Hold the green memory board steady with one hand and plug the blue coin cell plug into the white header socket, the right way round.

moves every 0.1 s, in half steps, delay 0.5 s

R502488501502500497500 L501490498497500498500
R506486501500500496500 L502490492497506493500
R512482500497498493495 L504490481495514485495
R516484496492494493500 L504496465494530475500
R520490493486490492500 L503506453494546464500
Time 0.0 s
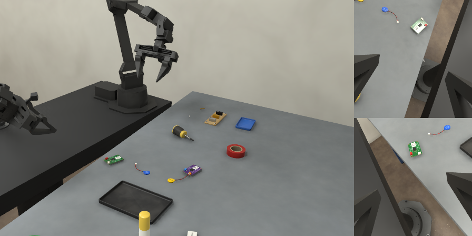C525 R420623484555567550564505423066 L479612561472574439405488529066

R521500489482486491500 L500516442494562455500
R523506486477484491495 L498526433494576448495
R524510484475482492500 L496530428494584443500
R525510485473482491500 L498532425493590442500
R525512485473480491500 L498532422491590441500
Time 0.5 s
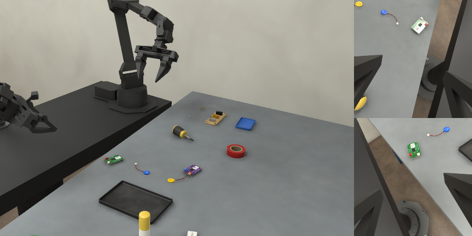C525 R421622484555568549566501425061 L479613558472576441409498541061

R523512486473480491495 L499536423490592443495
R522512487472478493500 L498536422490592443500
R519512488474478494500 L498538422491592445500
R518512490473476495500 L498538422491592445500
R519514488473476495495 L499538423490592447495
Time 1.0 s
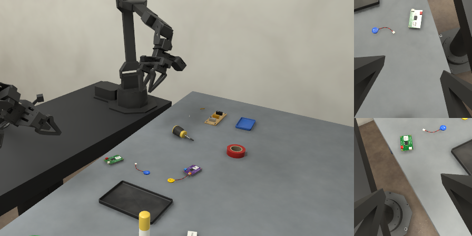C525 R424626481552574544575486435056 L479620546472585455450527582056

R521514489473476495500 L500540426491592448500
R522516490473476495500 L500540426493592449500
R522516490473474495500 L497542426495592450500
R520518493473474495500 L495542427494594452500
R519518495474472496500 L494544429495594453500
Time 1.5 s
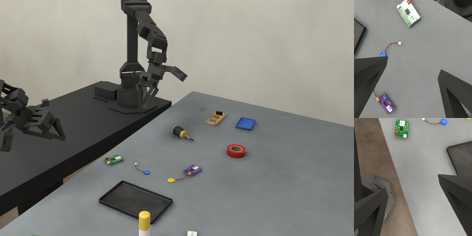C525 R426631479547580537583473451046 L478629532479592466520538590046

R517518499474472496500 L495544430497594454500
R516518500476472497500 L498546436501590456500
R514516504476474497500 L501544444503582460500
R511512504480478498500 L502538457503568467500
R509508505485482498500 L501526470501552475500
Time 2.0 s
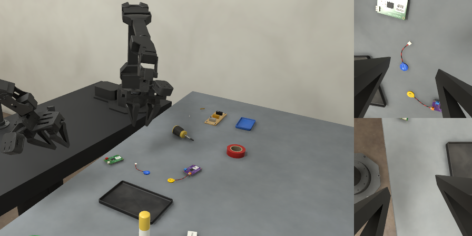C525 R429636476543586529589465472046 L478640520491596473580523555046

R509500505489488498500 L501514479500534484500
hold
R507492504 L498492487496510495500
R507490504
L499486490494502499473
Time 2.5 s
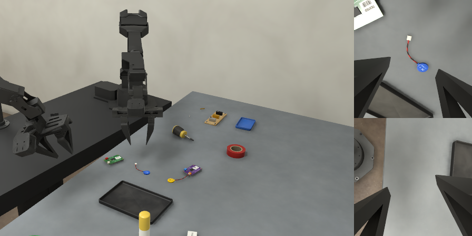C525 R430641476538590522592463492046 L478650512502598479600500506046

L498488492497500501500
L495492497501496503500
L494500499506492506500
L494508499509488508500
L493516496513486510500
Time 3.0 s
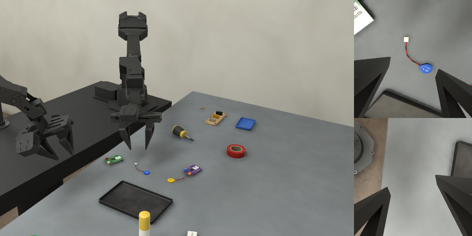C525 R430642476537590521593463495046 L478652511503598480600496498031

L492522493516484512500
L493524491516482512500
L496524491516482512500
L500518493513484510500
L502512492509488508500
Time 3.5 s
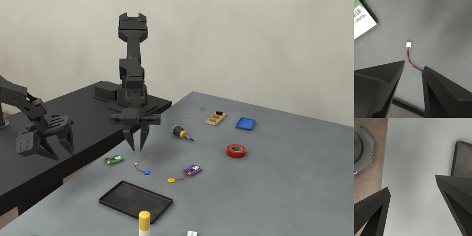C525 R430642476537590521593463495046 L477655512501599486600500503019

L502504492
L502496492501496503500
hold
hold
hold
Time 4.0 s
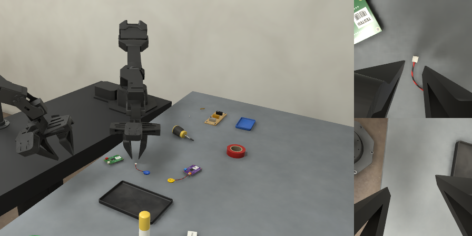C525 R431642476537590521593463495046 L475662511494600498599506514019

L505490491498498499500
L506494490500498500500
L506496490
L506498490500498500500
L506498490500498500500
L506498490499498502500
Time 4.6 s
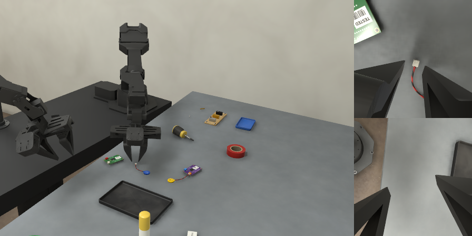C525 R431642476537590521593463495046 L475663511493600500599507515019

L506496490499498502500
hold
hold
hold
L502488492496500500497
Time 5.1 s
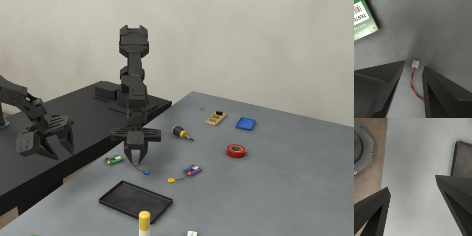C525 R431642476537590521593463495046 L476665511493600502599507516019

hold
L502488492496500500497
hold
L502488492496500500497
hold
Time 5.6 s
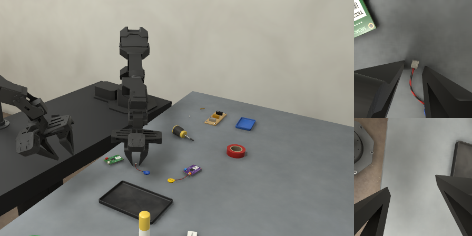C525 R431642476537590521593463495046 L476666510492600503598507516016

L502488492496500500497
hold
hold
hold
hold
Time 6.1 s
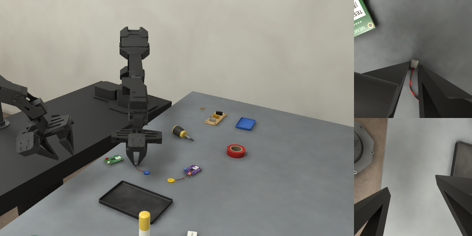C525 R431642476537590521593463495046 L476666510492600503598507516010

hold
L496482491498496499497
L491474488498490499500
L476468478498482499500
L461466468498476499500
L446468458498470499500
L437472453500466500500
L430480449500464500500
L429486448499462502500
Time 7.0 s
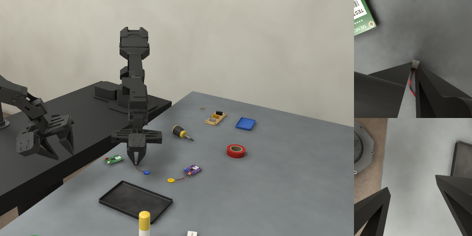C525 R431642476537590521593463495046 L475665510492600503598507520005

L431496452499464502500
L437504458499468502500
L452510464497474501500
L468508472496480500500
L482502480
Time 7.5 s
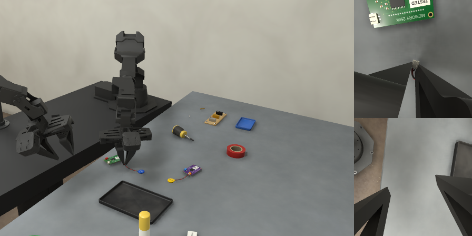C525 R431642476537590521593463495046 L466662503492600503591506542005

hold
hold
hold
L496490491496500500513
hold
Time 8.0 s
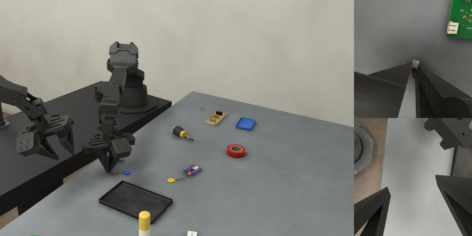C525 R431642476537590521593463495046 L456666497491600503580506559005

hold
hold
hold
hold
L500486493495498501500
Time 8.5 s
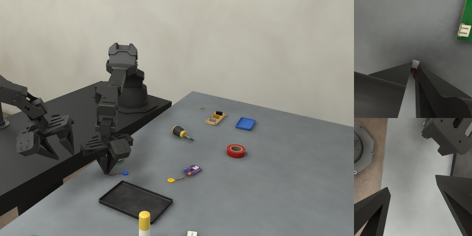C525 R431642476537590521593463495046 L455666497491600502580506560016

R505490503 L503458495490492506500
R506490506500496496500 L507428497485484510505
R514488515498490496500 L510402506483470520500
R526488530495482497500 L519380516482458531512
R548490552489470498500 L530370532483442541500
R566496572484458500500 L542378551487430548512
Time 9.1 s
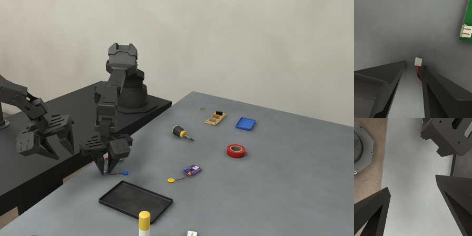C525 R431642476537590521593463495046 L455666496491600501579506560018

R584506590479448499500 L552396566494420552500
R594516600475440499500 L557412576499414553512
R589532597474440501500 L561426581502408555500
R577544586475446503500 L563436582505404554503
R556546562480458507500 L566444581507400555500
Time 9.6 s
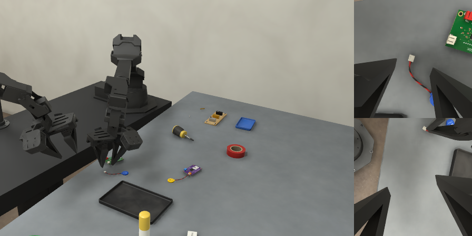C525 R435642480535591521593463506046 L457657501474596495560520577045

R538540541484470507500 L567452579508398553500
R523524523 L564458576507402551500
L558462570507410546500
R509494508499496497500 L548466556504428537500
L535468542501444526500
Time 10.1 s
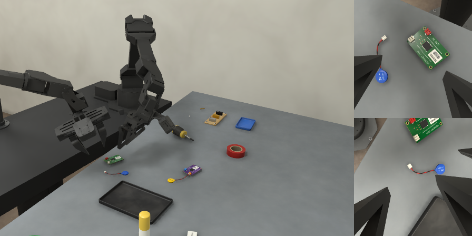C525 R450648496525595517584470546046 L468650516449583478497524597061

L522468525496466514500
hold
L508470502
hold
R506486506502498497493
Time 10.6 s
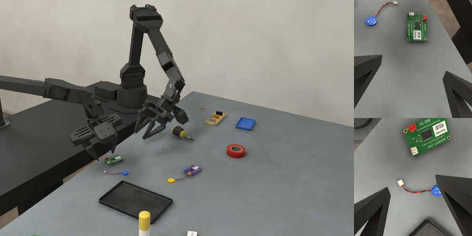C525 R453654500520597514580476555046 L479648530445569454438503578061

R508488502501498498500
R508490498502496501493
R510496492502494504493
R511502486501490505493
R513508482500488507493
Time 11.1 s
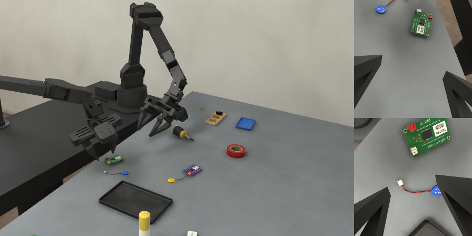C525 R453654500520597513580476555046 L481648532446567449430499571061

R511512481499484509493
R512514484501484510494
R511516486501486510500
R511512490500490507500
R510506494500494504500
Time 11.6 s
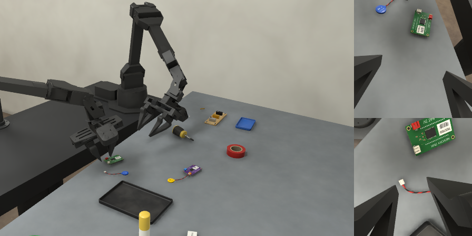C525 R454656498516598514578479559025 L481648532446567449430499571061

R510498499502496501500
hold
hold
hold
R508488502501500498500
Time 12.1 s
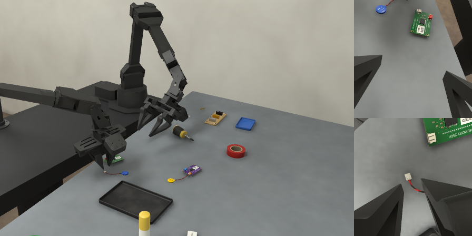C525 R454662495507599514573485566019 L481648532446567449430499571061

R508490502500500500500
R508492502502500501500
R508494502501500503500
R508496502
R508496502501500503500
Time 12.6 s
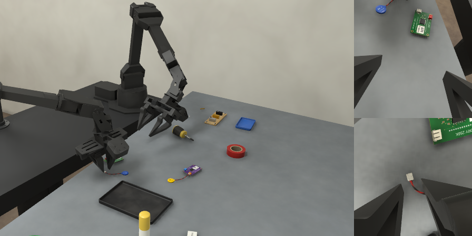C525 R454663495505599514573487567019 L481648532446567449430499571061

hold
hold
hold
R508486502
hold
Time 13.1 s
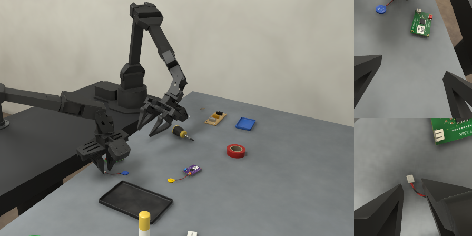C525 R454665495502599513573490568019 L481648532446567449430499571061

hold
R508486502504500498500
hold
R508486502503500499500
R508486502503500499500
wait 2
R508486502504500498497
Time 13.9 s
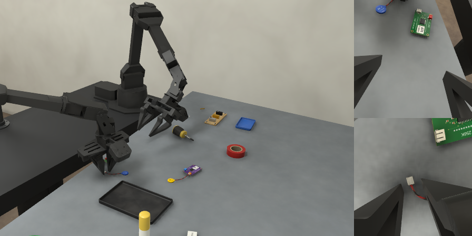C525 R454665495501599514573490568019 L481648532446567449430499571061

hold
R508486502502500497497
hold
R509486501502500497497
hold
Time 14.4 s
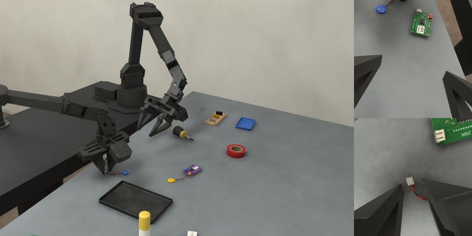C525 R454665495499599514573491568017 L481648532446567449430499571061

R509486501502500497497
hold
R508486502502500497497
hold
hold
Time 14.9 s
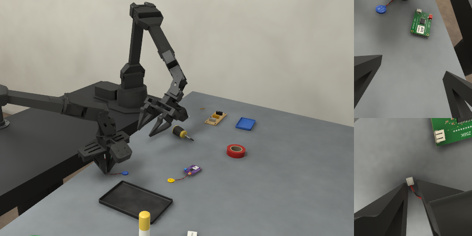C525 R454665496499599515573491568011 L481648532446567449430499571061

R508484502502500497508
hold
hold
hold
hold
R508458502505508491492 L502478489495498497500
